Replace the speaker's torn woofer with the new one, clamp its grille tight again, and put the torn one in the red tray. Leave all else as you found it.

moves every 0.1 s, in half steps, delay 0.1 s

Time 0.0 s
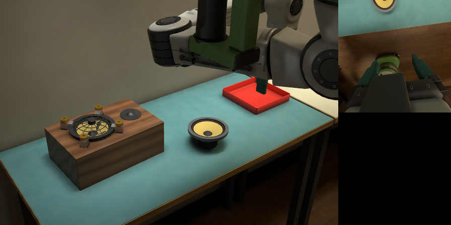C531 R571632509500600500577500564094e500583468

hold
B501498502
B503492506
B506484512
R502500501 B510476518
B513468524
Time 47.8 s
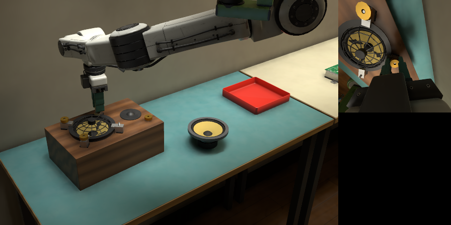C531 R441674549500600500442500582023e478591480

R500498500500382500500
R500500500500382500500e501502498
R500500500500382500500
R501500498500388500510
R501500498500426500509e502500494
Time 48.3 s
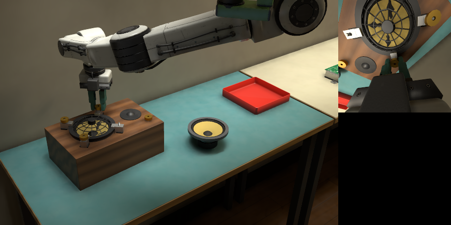C531 R441674549500600500401500489023e478593479

R501500498500466500500
hold
hold
hold
hold
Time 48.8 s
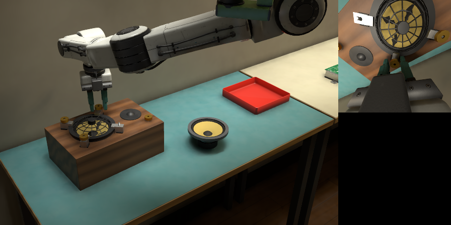C531 R441674549500600500403500474032e478592479

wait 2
R502498501500546500500
R500498500500594500500
R500498500500614500500e498494503
R500500500500614500500
R500500500502614501500e496492502
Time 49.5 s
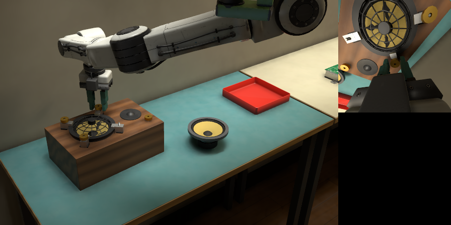C531 R441674549500600500407500537032e478592479

R500500500500614500500
R500498500500614500500
R502498501500614500500e499496502
R500500500500614500500
R500498500500614500500e498492499
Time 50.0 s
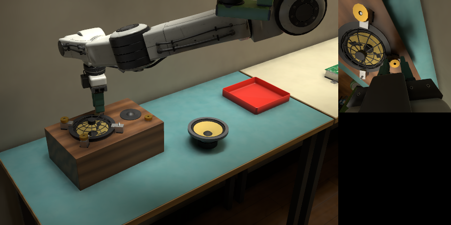C531 R441674549500600500486500599032e478591480

R501500498500614500500
R500498500500614500500e499494502
R500500500500614500500
R500500500500614500500e499494502
R500500500500614500500
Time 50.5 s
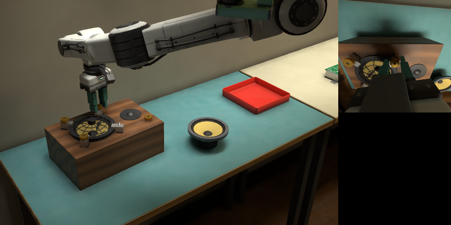C531 R441674549500600500579500561032e477590480

R500498500500614500500
R500498500500614500500e500494500
R500498500502614501500
R500498500502616501500
R501502498500616500500e499496502
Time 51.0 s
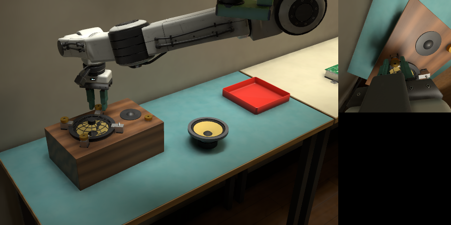C531 R441674550500600501593500462032e477589480

R500500500499614502500
R502498501499614502500
R502498501500614500500e499498502
R500500500500614500500
R500500500500614500500e499496502
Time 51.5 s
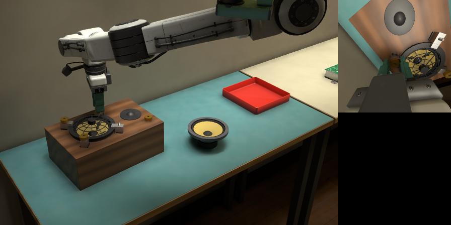C531 R441674549500600500513500401032e477588480

R501500498500608500484
R500498500500572500500
R500498500500532500500
hold
R500500500500494500500
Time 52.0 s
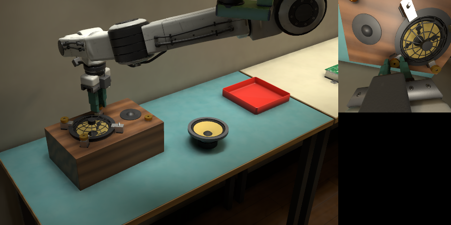C531 R441674549500600500450500413024e477588480

R500500500500454500500e500496500
R500500500500410500500
R500500500500390500490e501500498
R500500500500386500500
R500500500500386500500e500500500
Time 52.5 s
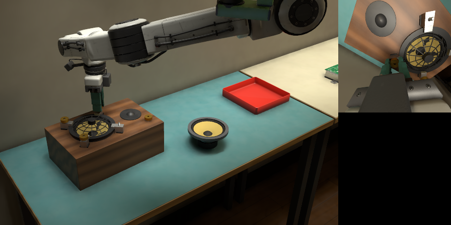C531 R441674549500600500512500401023e477588480

R500500500500386500500
R500500500500386500500
R500500500500386500500e501502498
R500500500500386500500
R500500500500384500500e501500498
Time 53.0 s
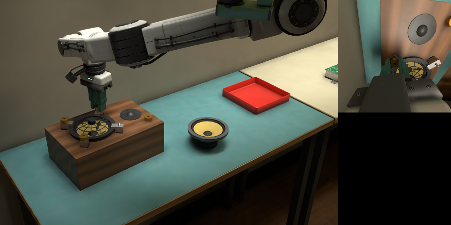C531 R441674549500600500592500461023e477589480

R500500500500384500500
R500500500500386500500e501502498
R500500500500386500500
R500500500500386500500e501502498
R500500500500386500500
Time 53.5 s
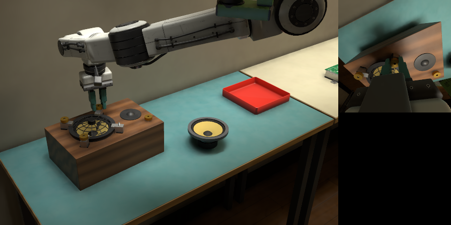C531 R441674549500600500580500561023e477590480

R500500500500386500500e501502498
R500500500500386500500
R500500500500386500500e501502498
R500500500500384500500
R500500500500384500500e501502498
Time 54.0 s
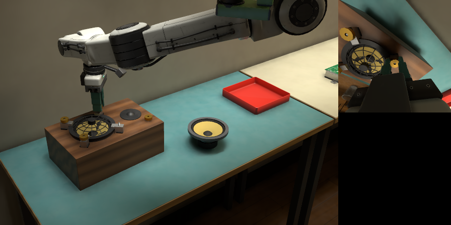C531 R441674549500600500487500599023e478591480

R500500500500386500500
R500500500500386500500
R500500500500386500500e501504498
R500500500500386500500
R500500500500386500500e501502498
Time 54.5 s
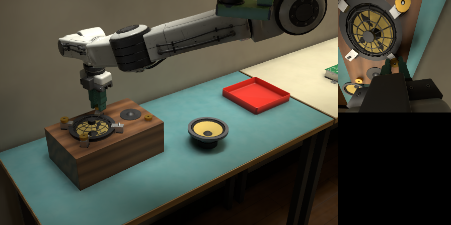C531 R441674549500600500408500538023e478592479

R500500500500392500510
R500500500500428500509
R500500500500468500500
R500500500500490500500
hold
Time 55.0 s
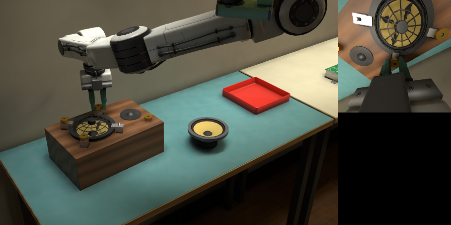C531 R441674549500600500403500474032e478593479

hold
hold
hold
R503498500500548500500e497494500
R503498500500594500500
R500498500500614500500e498490499
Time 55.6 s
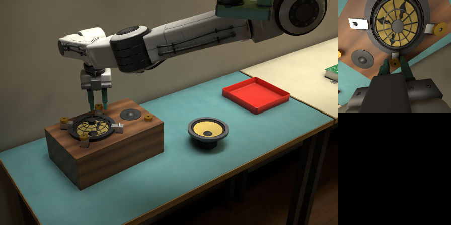C531 R441674549500600500400500507032e478592479

R500500500500614500500
R500500500500614500500
R500500500500616500500e499494502
R498498499500616500500
R500498500500614500500
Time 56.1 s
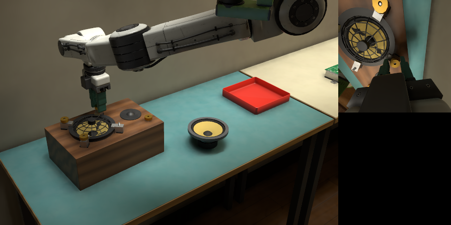C531 R441673549500600500457500590032e478591479

R502500501500614500500e498496503
R502500501500614500500
R500498500500616500500e498490499
R501500498500616500500
R500498500500614500500
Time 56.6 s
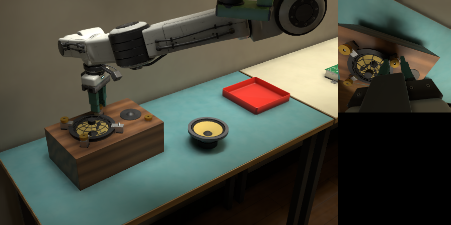C531 R441674549500600500557500582032e477589480

R500500500500614500500e500496500
R500498500500616500500
R500498500500616500500
R500500500500614500500e499494502
R500500500502614501500
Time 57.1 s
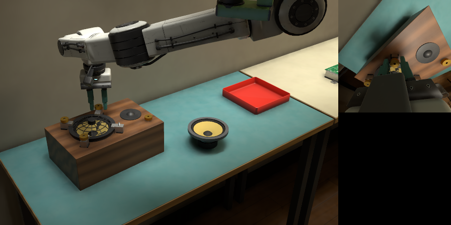C531 R441674549501600500600499491032e477589480

R500498500502614501500
R503500500500614500500e499496502
R501500498499616502500
R500498500500616500500
R500500500500614500500e499496502
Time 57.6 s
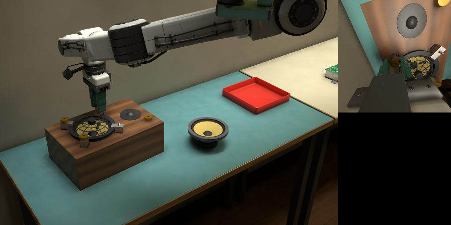C531 R441674549500600500541500409032e477588480

R500500500500614500500
R500498500500616500500
R500498500500608500484e500496500
R500500500502572501500
R500500500500532500500
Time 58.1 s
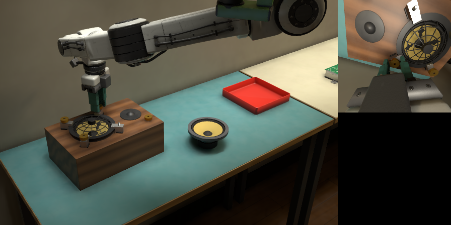C531 R441674549500600500451500413028e477587480

R500500500500510500500
R500498500500494500500
R500498500500452500500
R500498500500410500500e500498500
R500498500500390500490
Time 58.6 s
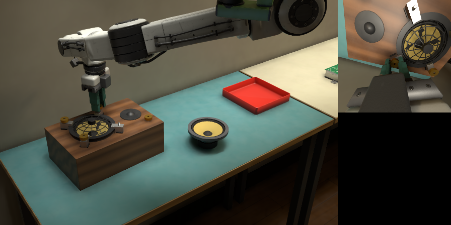C531 R441674549500600500478500402023e477588480

R500498500500386500500
R500498500500384500500e500500500
R500498500500384500500
R500498500500386500500
R500498500500386500500e499500502
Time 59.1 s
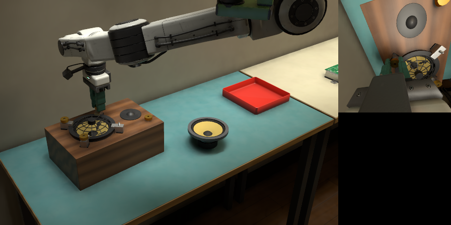C531 R441674550500600500574500433023e477589480

R500498500500384500500
R500498500500384500500
R500498500500384500500e500500500
R501498498500386500500
R501498498500386500500
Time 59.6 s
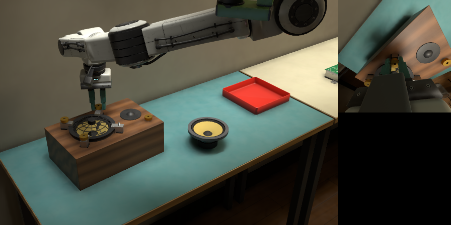C531 R441674550500600500595500531023e477589480

R501498498500384500500e500502500
R500498500500384500500
R502498501500386500500e500500500
R502498501500386500500
R501498498501384498500e501502496
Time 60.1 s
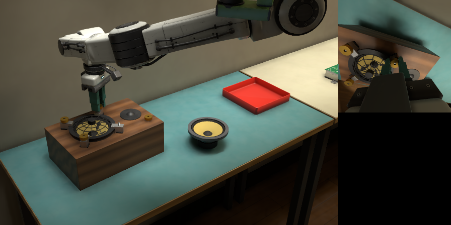C531 R441674549500600500520500598023e477590480

R501498498500384500500
R501498498500386500500
R502498501500386500500e502504497
R502498501500384500500
R502498501500384500500e501500498
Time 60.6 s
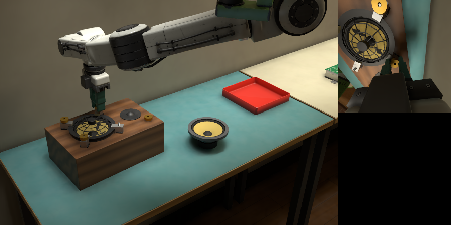C531 R441673549500600500424500565023e478591479

R502498501500386500500
R500498500500386500500e501502498
R500498500500392500510
R500498500500428500509
R500498500500466500500
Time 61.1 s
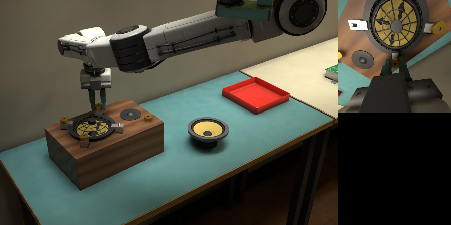C531 R441673549500600500402500478023e478593479

hold
hold
hold
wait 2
R502500501500548500500e500492497
R502500501500596500500
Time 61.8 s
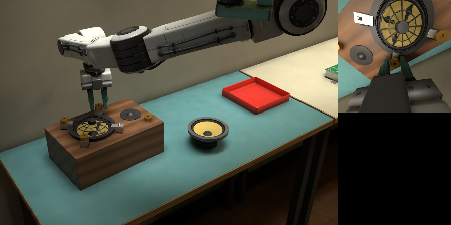C531 R441673549500600500403500478032e478592479

R500498500500618500500e498492499
R501498498500618500500
R501500498500618500500e498492499
R500500500500618500500
R499498502500618500500
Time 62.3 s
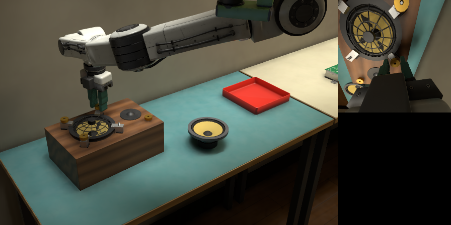C531 R441673549500600500433500574032e478591479

R500500500500618500500e499494502
R502500501500620500500
R500498500500620500500
R501500498500618500500e498498503
R500500497500618500500
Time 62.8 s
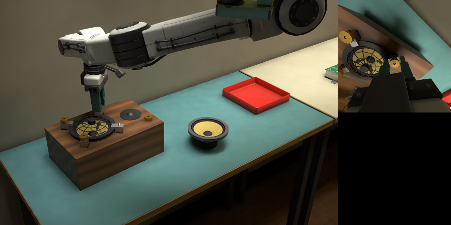C531 R441673550500600500535500594032e477590480

R500498500500618500500e498494503
R500498500500618500500
R500498500500618500500e499494502
R501500498500618500500
R500500500500620500500e499494502
